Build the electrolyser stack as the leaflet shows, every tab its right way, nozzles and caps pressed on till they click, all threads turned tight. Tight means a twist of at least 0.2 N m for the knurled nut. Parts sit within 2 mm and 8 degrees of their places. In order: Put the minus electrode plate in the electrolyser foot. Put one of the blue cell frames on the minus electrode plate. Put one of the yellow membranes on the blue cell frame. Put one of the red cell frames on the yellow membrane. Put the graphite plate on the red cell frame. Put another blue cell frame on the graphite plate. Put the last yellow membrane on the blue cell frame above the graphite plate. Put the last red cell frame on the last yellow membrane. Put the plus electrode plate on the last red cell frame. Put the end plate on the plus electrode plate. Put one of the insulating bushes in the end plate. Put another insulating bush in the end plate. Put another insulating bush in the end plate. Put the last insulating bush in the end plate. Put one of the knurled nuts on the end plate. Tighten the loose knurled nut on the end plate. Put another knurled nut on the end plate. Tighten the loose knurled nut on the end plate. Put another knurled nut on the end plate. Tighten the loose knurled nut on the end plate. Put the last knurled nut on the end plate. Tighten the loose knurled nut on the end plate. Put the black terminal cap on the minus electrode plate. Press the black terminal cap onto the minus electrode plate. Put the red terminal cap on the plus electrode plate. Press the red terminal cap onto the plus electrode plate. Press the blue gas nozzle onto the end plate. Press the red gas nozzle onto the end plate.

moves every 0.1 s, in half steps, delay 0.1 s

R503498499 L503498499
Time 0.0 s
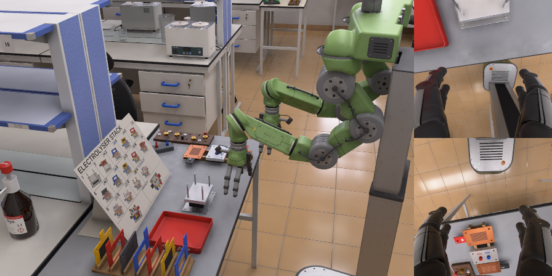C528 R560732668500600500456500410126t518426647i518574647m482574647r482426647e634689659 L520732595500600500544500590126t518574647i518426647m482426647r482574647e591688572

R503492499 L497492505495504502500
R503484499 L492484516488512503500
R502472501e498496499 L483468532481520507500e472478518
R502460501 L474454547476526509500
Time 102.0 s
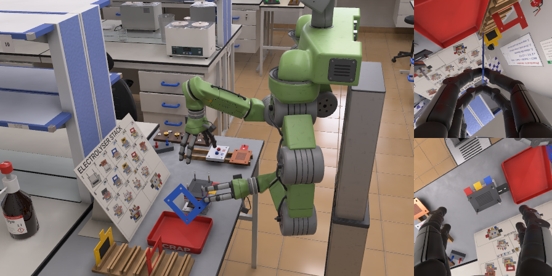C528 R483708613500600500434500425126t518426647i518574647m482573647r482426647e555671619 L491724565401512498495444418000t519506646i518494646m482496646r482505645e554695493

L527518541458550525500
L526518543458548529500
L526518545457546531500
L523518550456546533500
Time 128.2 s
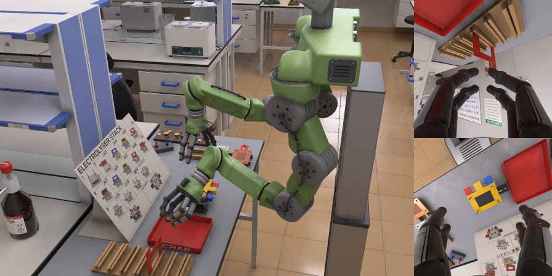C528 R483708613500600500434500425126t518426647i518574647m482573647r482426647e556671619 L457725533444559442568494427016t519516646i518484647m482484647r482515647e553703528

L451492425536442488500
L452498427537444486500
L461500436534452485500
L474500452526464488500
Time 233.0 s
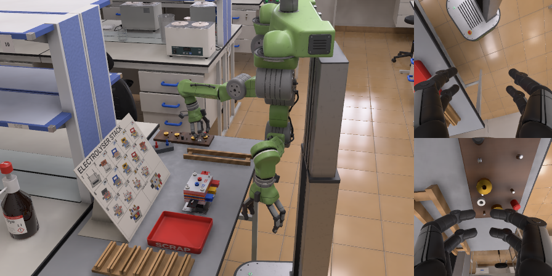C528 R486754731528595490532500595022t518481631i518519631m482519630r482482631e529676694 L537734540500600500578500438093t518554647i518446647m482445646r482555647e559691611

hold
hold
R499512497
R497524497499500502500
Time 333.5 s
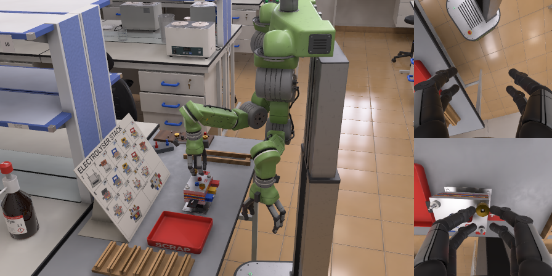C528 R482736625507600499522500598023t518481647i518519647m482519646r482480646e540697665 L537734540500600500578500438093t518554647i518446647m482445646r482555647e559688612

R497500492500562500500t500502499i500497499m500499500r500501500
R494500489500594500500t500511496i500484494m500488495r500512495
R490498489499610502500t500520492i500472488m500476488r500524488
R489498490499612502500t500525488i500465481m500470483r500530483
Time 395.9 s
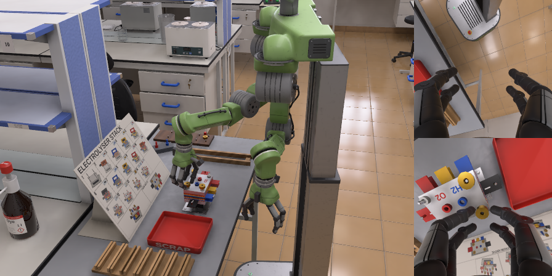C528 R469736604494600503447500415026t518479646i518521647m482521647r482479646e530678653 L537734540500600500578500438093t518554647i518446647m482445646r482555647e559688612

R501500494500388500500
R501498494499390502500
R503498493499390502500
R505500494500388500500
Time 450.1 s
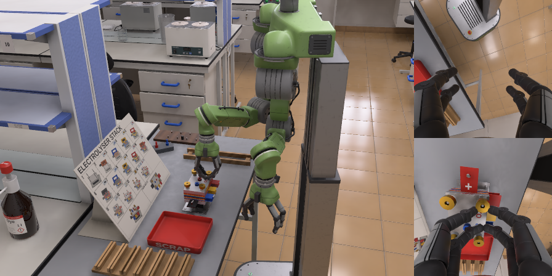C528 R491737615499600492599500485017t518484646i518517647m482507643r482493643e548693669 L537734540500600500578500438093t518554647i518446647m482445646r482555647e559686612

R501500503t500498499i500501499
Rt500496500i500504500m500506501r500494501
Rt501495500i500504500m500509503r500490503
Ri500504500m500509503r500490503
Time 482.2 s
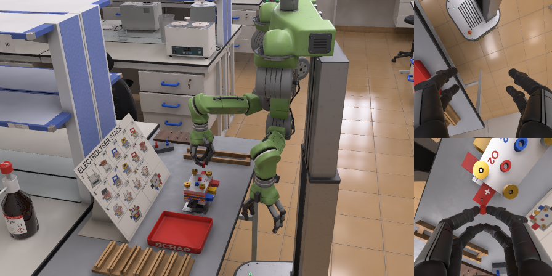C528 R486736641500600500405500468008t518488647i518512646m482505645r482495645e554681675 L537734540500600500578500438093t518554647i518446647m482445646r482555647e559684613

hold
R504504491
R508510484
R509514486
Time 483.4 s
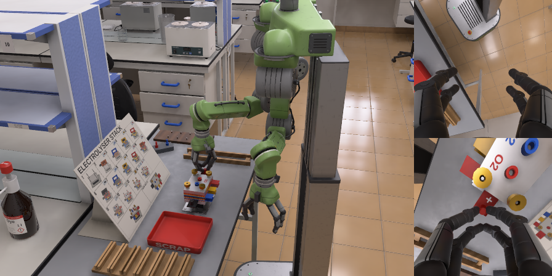C528 R487741638500600499405500468008t518488647i518512646m482505645r482495645e555683675 L538734540500600500578500438093t518554647i518446647m482445646r482555647e559684613

hold
R500502500t500508497i500489496m500491496r500509496
Rt500499500i500499500m500499500r500501500
Ri500501500m500501500r500499500
Rt500498500i500501500m500502500r500498500
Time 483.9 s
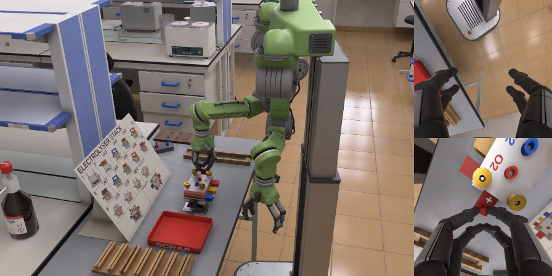C528 R487741638500600499405500468010t518487647i518513647m482506646r482494646e555683675 L538734540500600500578500438093t518554647i518446647m482445646r482555647e559684613

Rt500498500i500502500
Rt500497500i500502500m500502500r500498500
Rt500496499i500505499m500507500r500493500
Rt500498500i500503500m500508501r500492501
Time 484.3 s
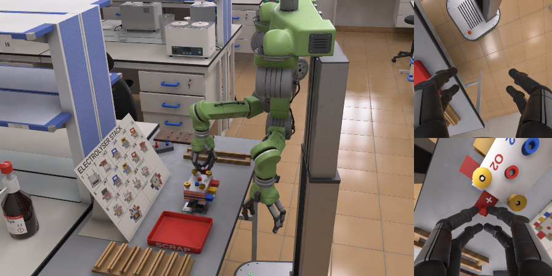C528 R487742638500600499405500468014t518485647i518515647m482508646r482492646e555683675 L537734540500600500578500438093t518554647i518446647m482445646r482555647e559684613

Ri500501500r500493501
Rm500504501
R500494500
R500486500r500499500
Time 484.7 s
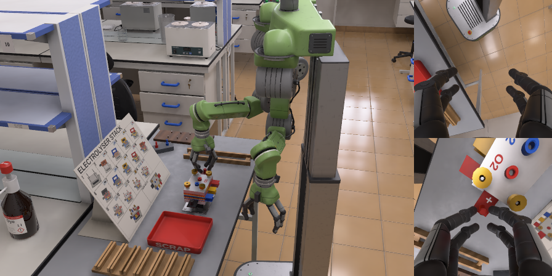C528 R487742638500600500405500468019t518483647i518518647m482515647r482484646e555683675 L538734540500600500578500438093t518554647i518446647m482445646r482555647e559684613

R500480500m500501500r500499500
R500476500
R500482500
hold
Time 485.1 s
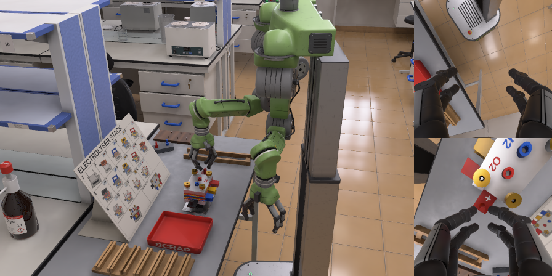C528 R487738638500600499405500468019t518483647i518517647m482517647r482483647e554682674 L537734540500600500578500438093t518554647i518446647m482445646r482555647e559684613

R502498501
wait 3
Rt500504500i500497500m500497500r500503500
Rt500506500i500495500m500495500r500505500
Rt500506500i500495500m500495500
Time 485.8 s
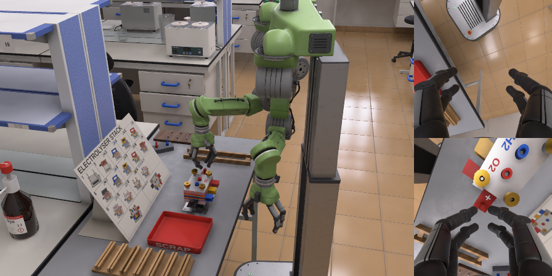C528 R487737638500600500405500468015t518485647i518516647m482516647r482484647e554681674 L537734540500600500578500438093t518554647i518446647m482445646r482555647e559684613

Rt500506500i500495500m500495500r500505500
R502502501t500506500i500495500m500495500r500505500
R502504501t500506500i500495500m500495500r500505500
R503506499t500505500i500495500m500494500r500505500
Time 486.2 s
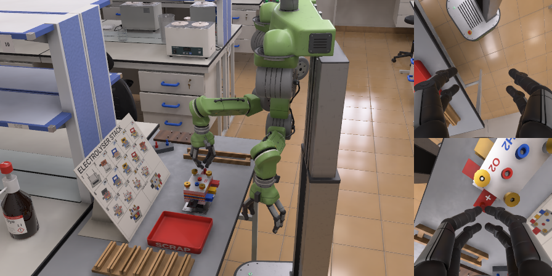C528 R487737638500600500405500468002t518492647i518510647m482510647r482490647e554682674 L537734540500600500578500438093t518554647i518446647m482445646r482555647e559684613

R501508498i500495500m500495500r500505500
R500510500t501505498i500494498m500494498r500505498
R500514500t501508496i500489495m500490495r500510495
R500516500
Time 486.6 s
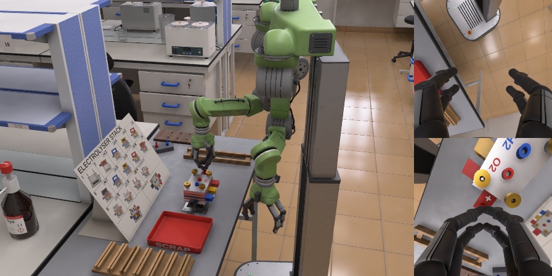C528 R487738638500600499405500468000t518495647i518508647m482506647r482493647e554682674 L538734540500600500578500438093t518554647i518446647m482445646r482555647e559684613

R500516500r500509496
Rt500508497
R500514500
R500508500
R500502500
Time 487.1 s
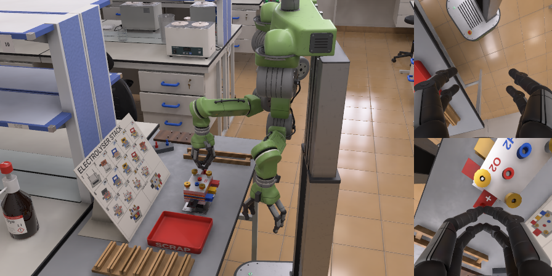C528 R487738638500600499405499468000t518495647i518508647m482506646r482494646e554682674 L538734540500600500578500438093t518554647i518446647m482445646r482555647e559684613

R500494500
R500488500
Rt500506497
R503496499t500507496i500488495m500490495r500510495
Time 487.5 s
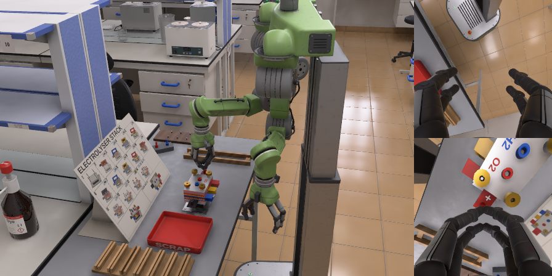C528 R487737638500600499405500468000t518496647i518508647m482506646r482494646e554681674 L537734540500600500578500438093t518554647i518446647m482445646r482555647e559684613

Rt500508496i500487494m500488495r500512495
Rt500509496i500486494m500487494r500513494
Ri500485493
hold
R499500502t500507497i500490496m500491496r500509496
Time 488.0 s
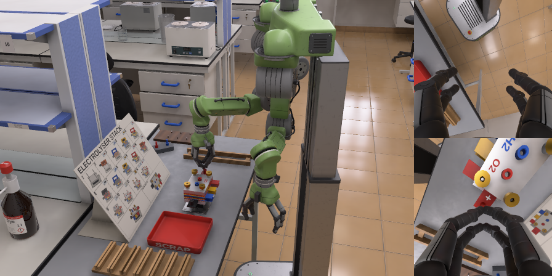C528 R487737638500600500405500468000t518496647i518507647m482505646r482494646e554681674 L537734540500600500578500438093t518554647i518446647m482445646r482555647e559684613

Rt500503498i500495498m500496498r500504498
hold
Rt500503498m500496498r500504498
Rt500503498i500495498r500504498
Rm500496498
R501492503t500501498i500497498m500498498r500502498
R500478504499502502500t500495499i500503499m500504499r500497499e500498500
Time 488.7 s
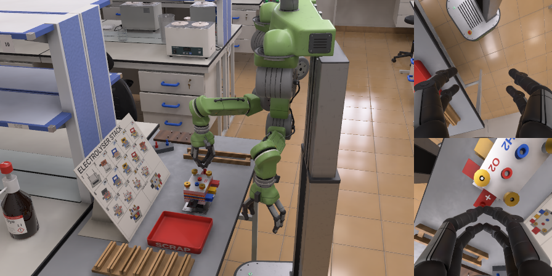C528 R487737638500600500405500468000t518495646i518507647m482506646r482493646e554681674 L538734540500600500578500438093t518554647i518446647m482445646r482555647e559684613

R493472515498510508500t500489500i500510500m500510500r500490500e509510504 Le500500500
R482478534496522518500t500488501i500511501m500512501r500489501e524516511
R471486557496538522500i500509501m500509501e533516515 Le500500500
R463490580501550522500t500497500i500504500
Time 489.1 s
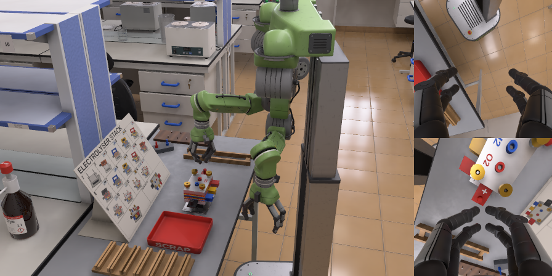C528 R484732642493600498403493476013t518485646i518514647m482514646r482486646e557683676 L537734540500600500578500438093t518554647i518446647m482445646r482555647e559684613

R455492594504558520500m500501500r500499500
R451496601505562513500
R450496603506564507500
R451498601507564503500t500501500i500499500m500499500
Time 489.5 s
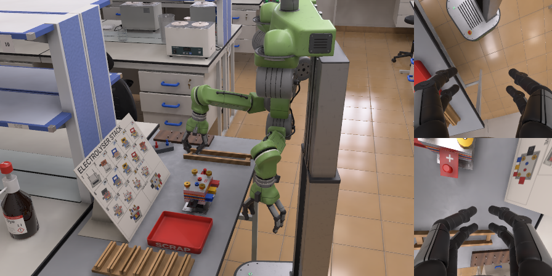C528 R475731661481598504403480515020t518482646i518518647m482518647r482482646e560684676 L538734540500600500578500438093t518554647i518446647m482445646r482555647e559684613

R450498598505564503500
R450496598504566502500
R453496597502566501500
R455496592498564499500
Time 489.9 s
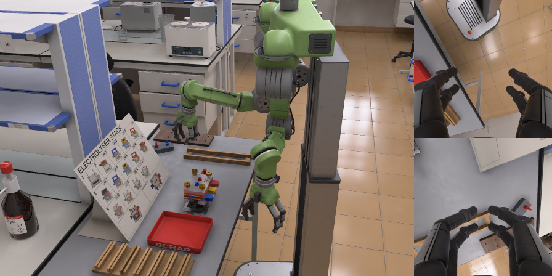C528 R465730682485598515421479557018t518483646i518517647m482517647r482482646e550683675 L537734540500600500578500438093t518554647i518446647m482445646r482555647e559684613

R457498588495564497500
R456498585492564498500
R458498582488564501500e428482533
R460500576486564502500e432480537
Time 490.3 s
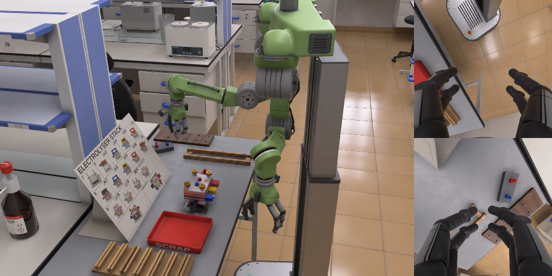C528 R456730701495599516455483588018t518483646i518517647m482517647r482482646e534679679 L537734540500600500578500438093t518554647i518446647m482445646r482555647e559684613

R463502571486562502500e437478541
R466506564484560501500e442476544
R474508552487552500500
R483508536488540501500
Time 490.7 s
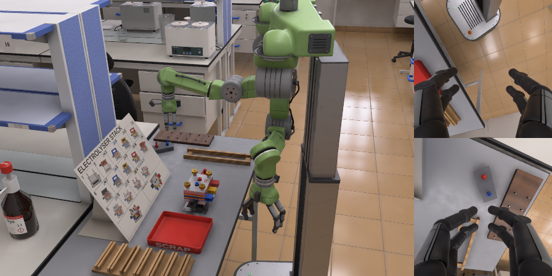C528 R447732718500600504504496600018t518483646i518517647m482517647r482482646e518673690 L537734540500600500578500438093t518554647i518446647m482445646r482555647e559684613

R492504518493524501500
R497500505497510501500
hold
hold
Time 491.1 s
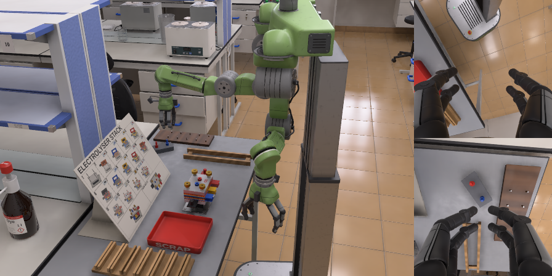C528 R445733722500600499519500598018t518483646i518517647m482517647r482482646e516672692 L537734541500600500578500438093t518554647i518446647m482445646r482555647e559684613

hold
hold
hold
hold
hold
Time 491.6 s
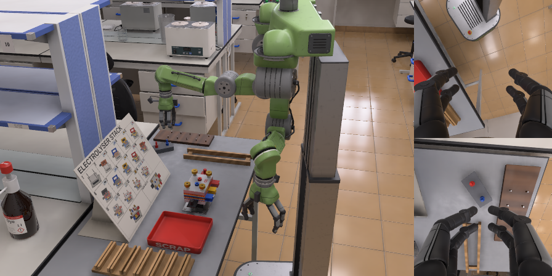C528 R445733722500600500519500598018t518483646i518517647m482517647r482482646e516672692 L537734540500600500578500438093t518554647i518446647m482445646r482555647e559684613

R503510497
R504526495
R504542495
R504550495
R504544495
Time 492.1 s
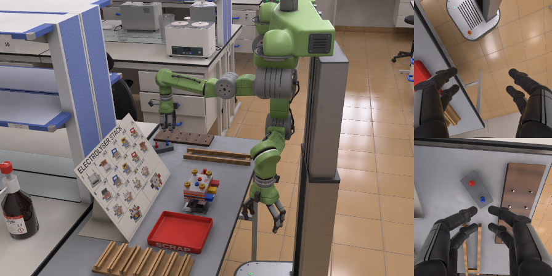C528 R445740721501600500519500598018t518483646i518517647m482517647r482482646e516675692 L537734540500600500578500438093t518554647i518446647m482445646r482555647e559684613

R503530497501502503500
R503514499
hold
R503498499
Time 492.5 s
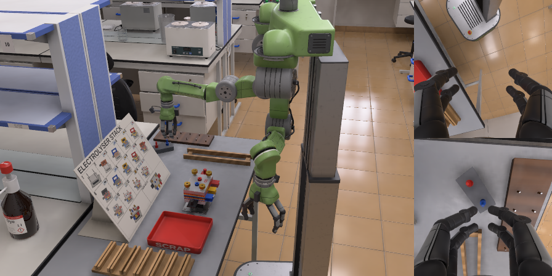C528 R445746721500600500520500598018t518483646i518517647m482517647r482482646e517677692 L537734540500600500578500438093t518554647i518446647m482445646r482555647e559684613

hold
R501500498
R501512498
R503524499
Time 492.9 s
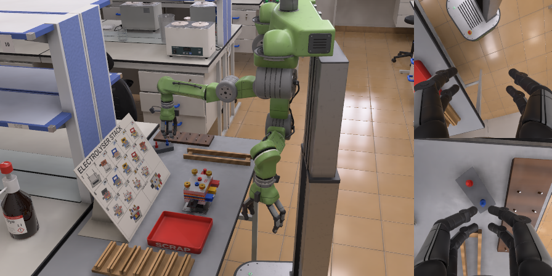C528 R445747721500600500520500598018t518483646i518517647m482517647r482482646e517678691 L537734540500600500578500438093t518554647i518446647m482445646r482555647e559684613

R503528499
R503524499500498500500
R503522499
R503518499
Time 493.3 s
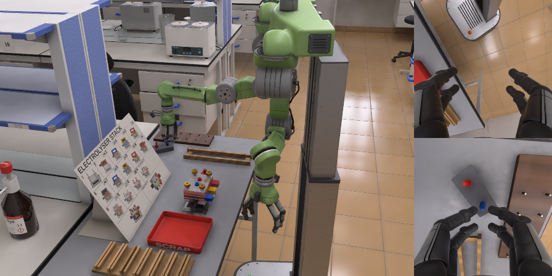C528 R446752721500600500519500598018t518483646i518517647m482517647r482482646e516679692 L537734540500600500578500438093t518554647i518446647m482445646r482555647e559684613

R501510498
hold
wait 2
Rt500504500i500495500m500495500r500504500
hold
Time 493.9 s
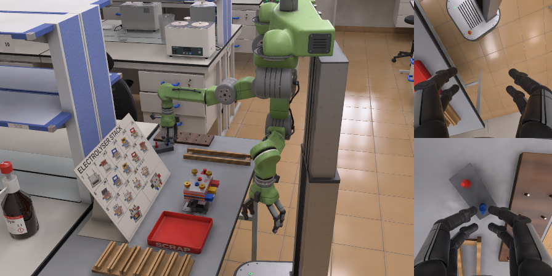C528 R445754721500600500519500598018t518483646i518517647m482517647r482482646e516680692 L537734540500600500578500438093t518554647i518446647m482445646r482555647e559684613

Rt500504500i500495500m500495500r500504500
Rt500504500i500495500m500495500r500505500
Rt500504500i500495500m500495500
Rt500504500i500495500m500495500r500505500
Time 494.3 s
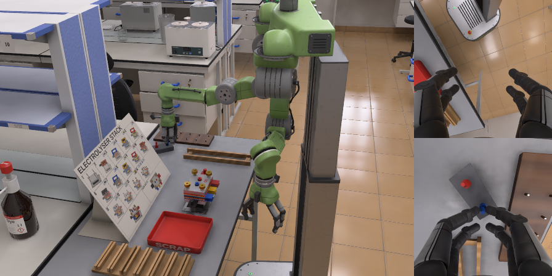C528 R445754721500600500519500598008t518488646i518512647m482512647r482487646e516680692 L537734540500600500578500438093t518554647i518446647m482445646r482555647e559684613

Rt500499500i500500499m500495500r500505500
Ri500500499m500495500r500505500
Rr500505500
Rt500505499i500493498m500495498r500504498
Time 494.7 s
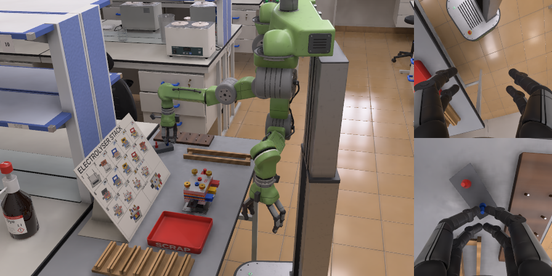C528 R445754721500600500519500598007t518488647i518511647m482506647r482492647e516680692 L537734540500600500578500438093t518554647i518446647m482445646r482555647e559684613

Rt500510496i500486494m500488493r500511494
Rt500514494i500479491m500481489r500518490
Rt500514493i500479490r500518490
Rt500513494
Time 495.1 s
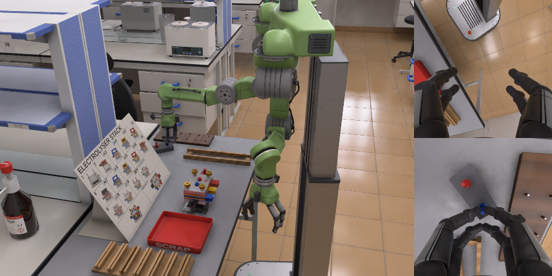C528 R445754721500600500519500598003t518490646i518509646m482504646r482494646e516680692 L537734540500600500578500438093t518554647i518446647m482445646r482555647e559684613

hold
hold
R503486499
R503470497
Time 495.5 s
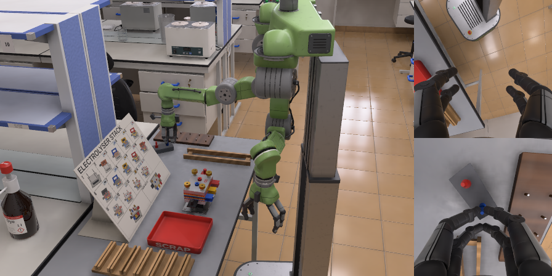C528 R445754721500600500519500598003t518490646i518508646m482504646r482494646e516680692 L537734540500600500578500438093t518554647i518446647m482445646r482555647e559684613

R504458491503494499500
R508452482503484497500
R516452461503466495500
R524458438504448491500
